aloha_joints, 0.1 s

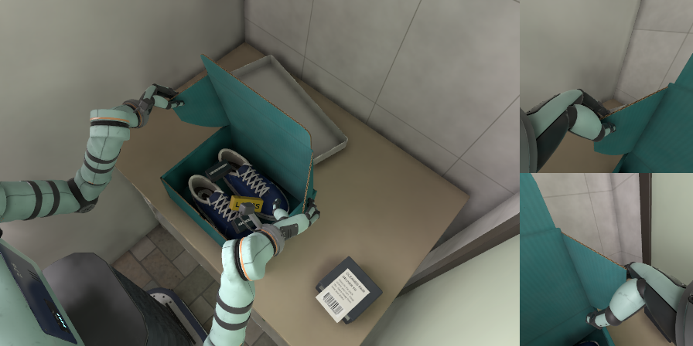R joints 32 11 -8 118 29 -95 114, 569 -139 270, 58 60 -54, 72 -69 0, 57, tips 13 6 104, 18 76 106, 4 76 105. L joints 33 11 -2 127 22 -117 129, 540 239 302, 77 -33 -54, -38 -92 0, 0, tips 11 -34 103, 17 -43 104, 1 -45 105. Torso joints 283. Base. Camera 292 -330 990, 33 36 -87, 75 -66 1
[0.570, 0.184, -0.031, 2.215, 0.389, -2.038, 2.256, 0.00, 0.011, -0.034, 0.103, 0.017, -0.043, 0.104, 0.001, -0.045, 0.105, 0.567, 0.199, -0.134, 2.061, 0.506, -1.661, 1.992, 0.71, 0.013, 0.006, 0.104, 0.018, 0.076, 0.106, 0.004, 0.076, 0.105, 0.283, 0.000, 0.000, 0.000]

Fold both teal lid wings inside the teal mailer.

[0.616, 0.096, -0.157, 2.158, 0.198, -2.157, 2.430, 0.00, 0.018, -0.062, 0.087, 0.016, -0.025, 0.095, 0.004, -0.034, 0.098, 0.585, 0.176, -0.244, 2.060, 0.399, -1.738, 2.154, 0.76, 0.013, 0.004, 0.104, 0.018, 0.077, 0.106, 0.004, 0.077, 0.105, 0.284, 0.000, 0.000, 0.000]
